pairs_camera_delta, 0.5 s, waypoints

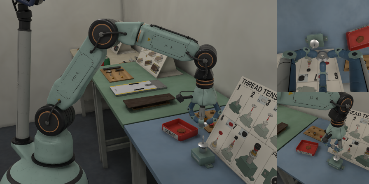R 232 117 1143, 4 93 37, 30 -36 88, 29, tips 0 -24 132, 19 11 133, -19 11 133. Base. Camera 661, -5 -93 -36

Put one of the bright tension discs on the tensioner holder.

position x=-5 y=+10 z=-32 rotation rx=-0.2 ry=-0.1 rz=+0.2 grip=-15 thumb thumb_x=+0 thumb_y=+5 thumb_z=-2 index index_x=-8 index_y=-4 index_z=-5 middle middle_x=+7 middle_y=-4 middle_z=-4 | base forward=+0 left=+0 turn_left=+0.0
